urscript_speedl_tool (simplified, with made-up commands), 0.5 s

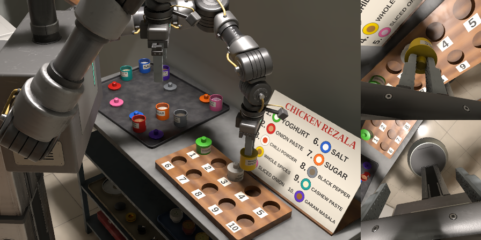R -52 612 1159, 0 100 0, -4 0 -100, 110. L 202 949 1263, -1 100 0, -35 0 -94, 16. Base. Camera 1110, 0 56 83, 100 0 0

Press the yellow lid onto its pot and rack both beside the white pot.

right: speedl(in_tool([0.000, 0.000, 0.000, 0.00, 0.00, 0.00]), a=5)
right: rq_move(0)
left: speedl(in_tool([0.041, 0.047, 0.067, 0.00, 0.00, 0.00]), a=5)
left: rq_move(254)
set_base([0.000, 0.000, 0.000])
